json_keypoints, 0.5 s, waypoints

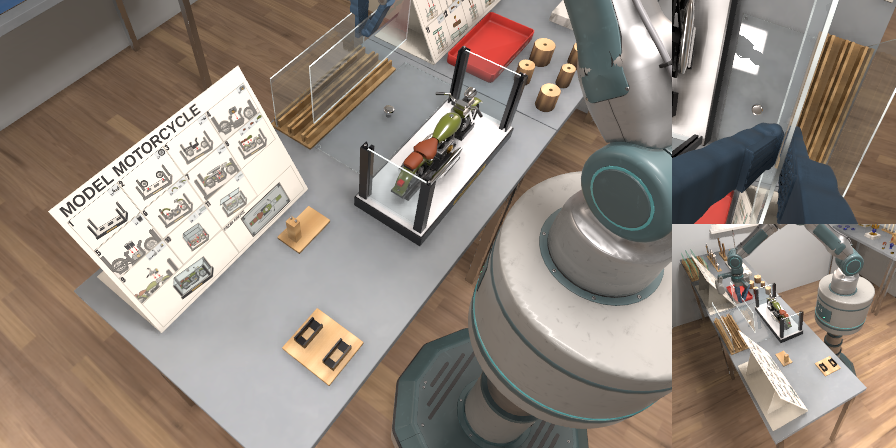R 619 -204 1010, 0 0 -100, 100 0 0, 3. Base. Camera 71 545 1706, 36 -42 -83, -78 -63 -2
{"arm": {"points": [618.4, -204.0, 1129.9, 607.2, -204.2, 1009.9, 630.6, -204.1, 1010.0]}, "base": [0.0, 0.0, 0.000]}

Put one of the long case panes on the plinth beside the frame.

{"arm": {"points": [466.5, -176.3, 1209.1, 456.3, -175.7, 1089.1, 476.3, -175.6, 1089.1]}, "base": [0.0, 0.1, 0.000]}
